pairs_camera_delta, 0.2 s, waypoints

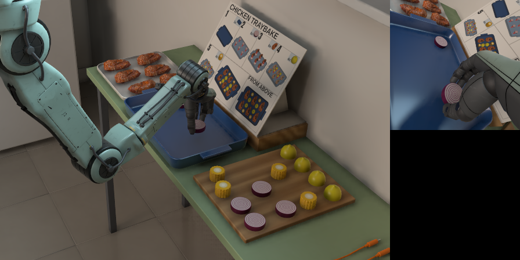R 1 -22 1759, -2 83 55, 27 -53 80, 48, tips 20 22 148, 30 88 149, 8 91 150, -14 52 67. Base. Camera 1900, 2 -83 -56

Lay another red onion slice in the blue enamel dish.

position x=-37 y=-23 z=+31 rotation rx=+0.4 ry=-0.1 rz=+0.0 grip=-14 thumb thumb_x=+0 thumb_y=+12 thumb_z=-2 index index_x=-1 index_y=-5 index_z=-1 middle middle_x=+0 middle_y=-7 middle_z=-2 ring ring_x=+0 ring_y=+0 ring_z=+0
